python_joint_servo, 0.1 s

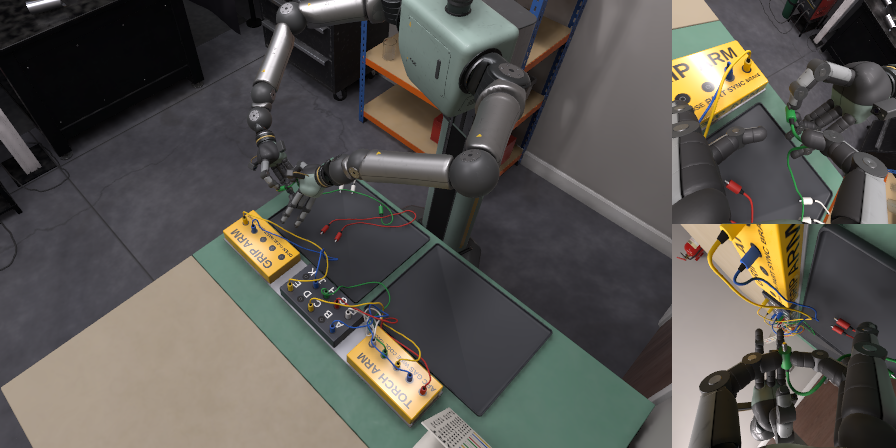R joints 74 41 -98 88 -11 26 -73, 617 10 136, 16 92 -36, -71 -14 -69, 7, tips 0 -11 130, 23 86 142, 0 14 130, -23 79 145. L joints 104 44 -121 113 -20 -9 -140, 598 44 161, 43 -59 -69, -49 -79 37, 35, tips 0 27 129, 23 -100 131, 0 -26 131, -23 -102 129. Torso joints 806. Base. Camera 914 938 1271, -27 -52 -81, -88 48 -1
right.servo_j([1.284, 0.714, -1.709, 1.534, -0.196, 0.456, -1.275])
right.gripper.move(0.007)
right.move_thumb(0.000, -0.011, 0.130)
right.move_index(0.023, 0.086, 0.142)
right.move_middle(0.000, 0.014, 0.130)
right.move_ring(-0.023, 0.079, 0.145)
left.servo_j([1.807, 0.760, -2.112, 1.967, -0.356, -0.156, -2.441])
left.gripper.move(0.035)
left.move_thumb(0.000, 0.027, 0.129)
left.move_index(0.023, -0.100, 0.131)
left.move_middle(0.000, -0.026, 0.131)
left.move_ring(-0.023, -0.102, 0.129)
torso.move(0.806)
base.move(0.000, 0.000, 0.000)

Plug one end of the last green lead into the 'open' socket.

right.servo_j([1.260, 0.727, -1.697, 1.532, -0.162, 0.456, -1.284])
right.gripper.move(0.000)
right.move_thumb(0.000, 0.008, 0.115)
right.move_index(0.023, 0.089, 0.140)
right.move_middle(0.000, -0.014, 0.110)
right.move_ring(-0.023, 0.078, 0.145)
left.servo_j([1.789, 0.694, -2.091, 1.913, -0.356, -0.161, -2.420])
left.gripper.move(0.036)
left.move_thumb(0.000, 0.028, 0.129)
left.move_index(0.023, -0.103, 0.129)
base.move(0.000, 0.000, -0.001)
